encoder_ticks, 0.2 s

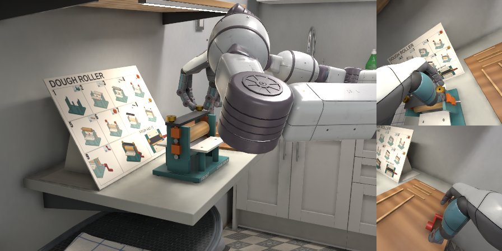R joints 110 62 -65 104 87 -60 30, 788 -233 934, -9 36 -93, 96 29 2, 64, tips 21 1 153, 21 115 155, 9 54 93. L joints 127 49 -68 119 65 -103 74, 713 178 1042, -1 0 -100, -97 -23 1, 19, tips 21 -38 154, 34 -78 155, 9 -77 155. Torso joints 282. Base. Camera 231 1228 1249, 43 -87 -23, -90 -44 0
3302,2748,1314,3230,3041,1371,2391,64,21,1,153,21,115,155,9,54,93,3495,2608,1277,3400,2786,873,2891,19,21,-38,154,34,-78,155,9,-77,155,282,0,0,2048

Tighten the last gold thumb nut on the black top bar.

3303,2748,1314,3231,3040,1371,2392,64,21,0,153,21,116,155,9,54,93,3487,2621,1286,3402,2795,908,2836,1,23,-57,148,32,-64,151,8,-69,151,282,0,0,2048
